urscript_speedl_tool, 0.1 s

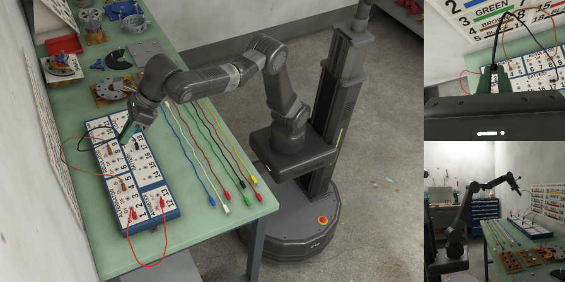R -252 838 781, -54 80 -26, -26 14 96, 11. Base. Camera 1146, -1 74 67, 100 1 0

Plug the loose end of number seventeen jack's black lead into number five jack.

speedl(in_tool([0.157, 0.121, 0.057, 0.05, 0.55, -0.71]), a=5)
rq_move(255)
set_base([0.000, 0.000, 0.00])
